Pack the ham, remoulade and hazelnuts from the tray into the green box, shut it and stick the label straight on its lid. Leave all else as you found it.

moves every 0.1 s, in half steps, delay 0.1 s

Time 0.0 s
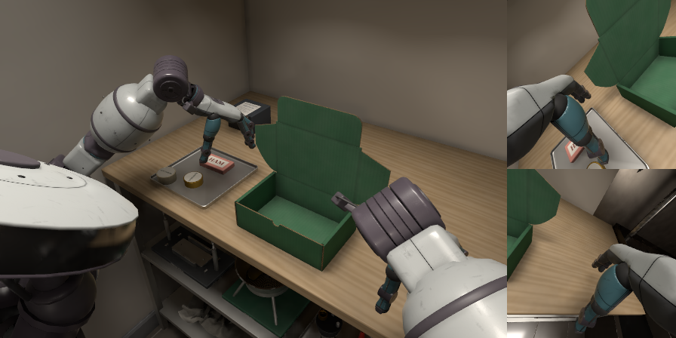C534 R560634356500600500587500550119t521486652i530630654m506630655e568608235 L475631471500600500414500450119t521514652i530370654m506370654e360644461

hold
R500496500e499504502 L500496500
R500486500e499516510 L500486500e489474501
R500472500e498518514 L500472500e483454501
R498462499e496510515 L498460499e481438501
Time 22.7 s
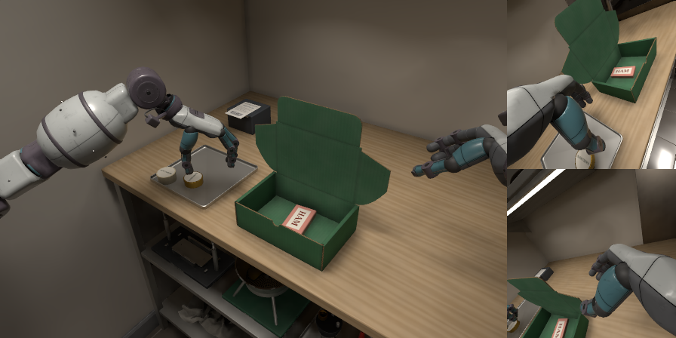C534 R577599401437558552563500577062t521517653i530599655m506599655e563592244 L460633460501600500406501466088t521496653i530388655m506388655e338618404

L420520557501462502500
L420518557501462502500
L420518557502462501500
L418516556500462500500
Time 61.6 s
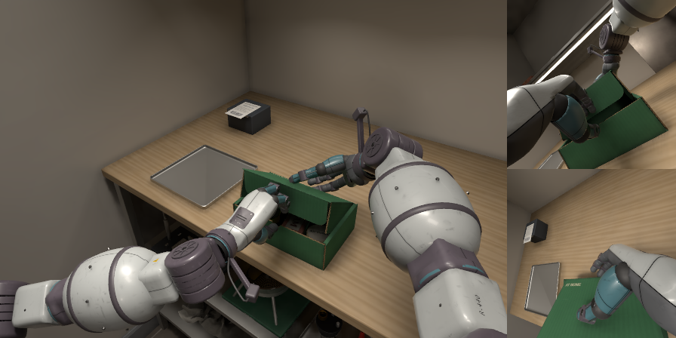C534 R524636437413545520547563563088t523503653i530613654m505611654e548600293 L505637408538566565460575447029t521467653i530418654m505418654e363657366

Rm500499500
Rt496499500 Lm501497501
Rm500500501
hold
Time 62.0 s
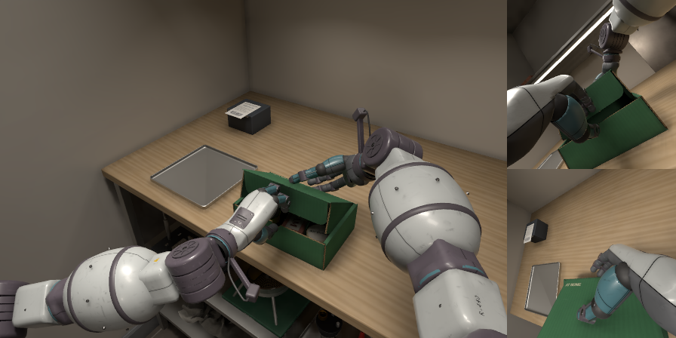C534 R524636437413544520546563562089t523503653i530613654m506612655e548600293 L504637408537566565460575447029t521467653i530417655m506418654e363657367

Rt496499500m500500501 Lm500496501
R496504499503500497500m500501500 L501502502
R495506496508500494500t495498500 L502506501m500496501
R492510492514500487500 L499510498m500496501
R489512487522498481500t495498499 L496516493
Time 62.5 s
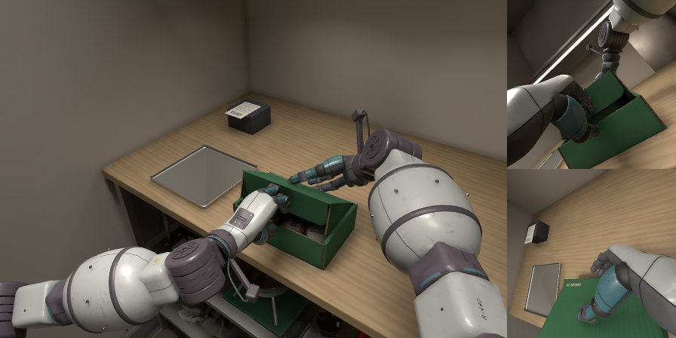C534 R523636436414547522549558565089t523503654i530613654m506612655e549601291 L504639408537566565460575447029t521467653i530417655m506419654e362657366

R486514484529498477500t494498499m500501500 L493516488m500494501
R483518485529498479500t492498499 L486512482m500494502
R485518487526500482500t491497499e508520455 L482504476m500493502e484504491
R488516490521500485500t489497499e506514464 L478498473e484504491
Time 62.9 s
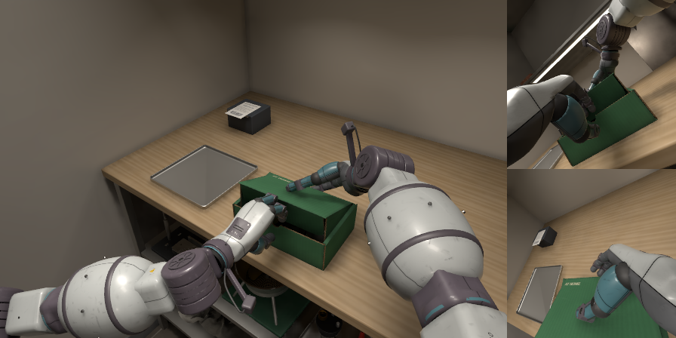C534 R522637434421553530555540574089t525504654i530613654m506613655e551604282 L502642404537566565460574447029t521467653i530417655m506419654e359659363

R490516491519500484500 L478494473m499492502e486504492
R492518492522500481500t491497499 L480490476m500498500e488504490
R493518490526500480500t494498499 L483486479m500503499e491502493
R493516490523500484500t496498499 L488488482m500504499e495500495
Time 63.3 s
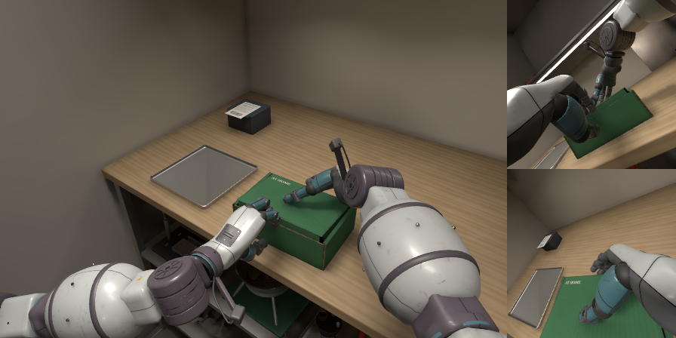C534 R521640433427557538558522578091t518501653i530613654m506613655e551608276 L497640399538566565460574447032t521467653i530417654m506413655e356659362

R494512492518500486500t497499499 L493492488m500503499e499500498
R499508498510500493500t498500499 L495496495
Rt499500500 L498500499m500501500
hold
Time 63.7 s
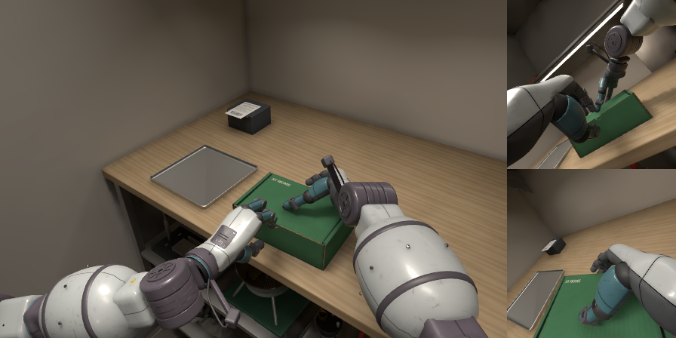C534 R520641432430557543559513579092t519501652i530613654m506613655e551610273 L496639397537566565460574447030t521467653i530417654m506416654e356659361

Rt498501500
Rt498502500 Lt500501500i500499500m500499500
R499498502 L493498509t500505500i500495500m500496500
R501486504t498503500 L484494520t500506500i500494500m500494500
R509464505t499503500 L465486542501500498500
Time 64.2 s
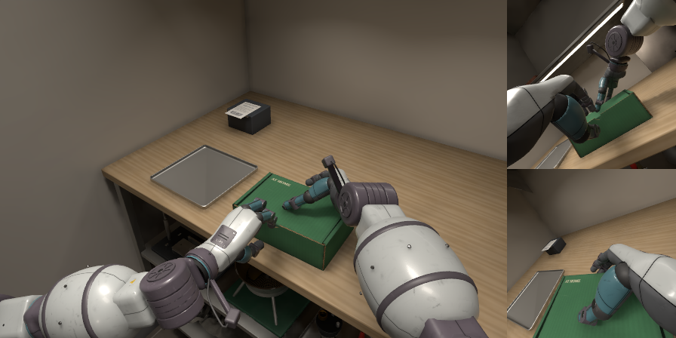C534 R520641432430557543559513580092t519501653i530613654m506613655e551609273 L496638398537566565460574447036t521470653i530414655m506414655e354659362

R518442501t502501501 L448480560e439468539
R527436493500496494500t503500501 L435476577501502498500e420456550
R529440485499490487500 L431474585501502496500e413448551
R526462482495484480500 L433480591501502496500e415448545
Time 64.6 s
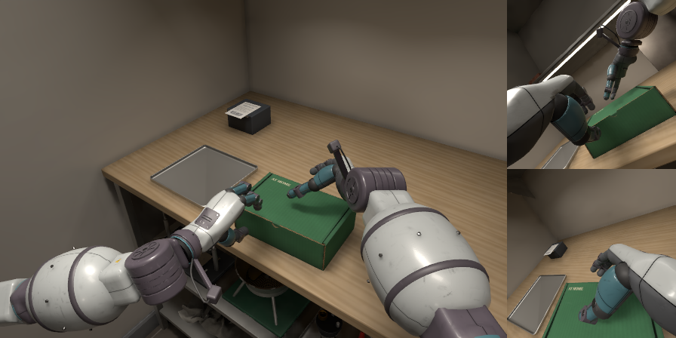C534 R524630432431559542558511580090t520503654i530613654m506613655e555603272 L485634411539566565460575447042t521473653i530411655m506411655e340651371

R521478483495480474500 L442482596e424446543
R514494485494478469500 L451490603502502499500e435448540
R513498485494478469500 L459496609501504496500e444450536
R512498487494478469500 L467506611e456456531
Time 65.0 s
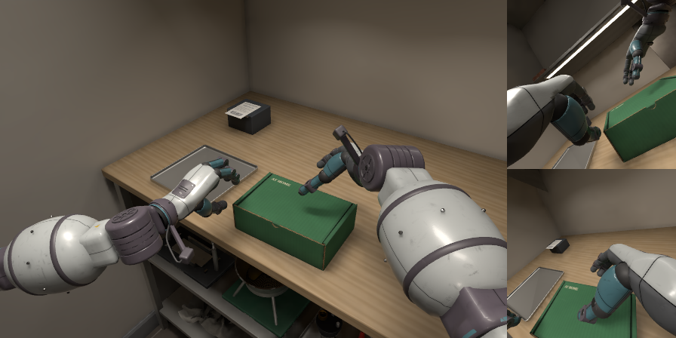C534 R529627428438572531548504587090t521503654i530613654m506613655e558596273 L474631431541564565461577449042t521473653i530411655m506410655e327641379

R512494487494478469500 L473506611503502497500e470462527
R513496485494478469500 L480510611
R513498483493478471500 L485516612501502498500
R513496485493478471500 L489516615501502496500
